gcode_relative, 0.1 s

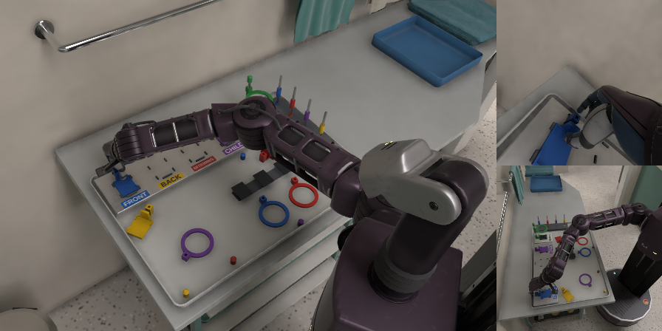R 675 -234 806, 2 -1 -100, 86 -51 2, 25, tips 12 13 104, 12 65 105, 6 37 62, -8 33 55, -18 33 50. Base. Camera 160 342 1684, 19 -63 -76, -93 -37 7

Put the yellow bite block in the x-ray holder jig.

G91 G1 X-3.5 Y1.6 Z8.0 A-0.3 B0.5 C0.7 S19.2
M100 (thumb) 0.0 1.3 0.0
M100 (index) 0.0 -1.2 0.0
